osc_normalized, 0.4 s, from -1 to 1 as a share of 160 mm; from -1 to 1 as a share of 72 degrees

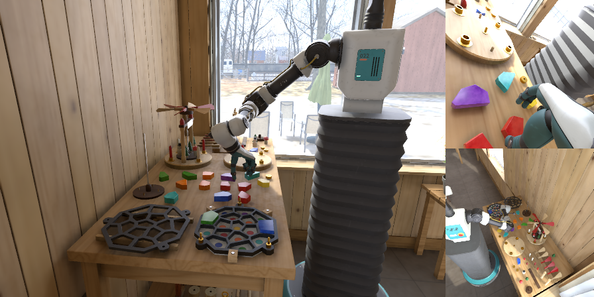R 213 -430 57, 0 1 -100, -83 55 0, 61, tips 15 9 125, 24 85 126, 6 84 125, -10 40 66, -22 39 59. Base. Camera 1229 -104 489, -89 -36 -29, -37 93 0

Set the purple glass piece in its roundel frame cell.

[-0.213, -0.271, -0.014, -0.004, -0.005, 0.219, -0.27, 0.000, 0.000, 0.000, 0.000, 0.000, 0.000, 0.000, 0.000, 0.000, 0.000, 0.000, 0.000, 0.000, 0.000, 0.000, 0.000, 0.000, 0.000]
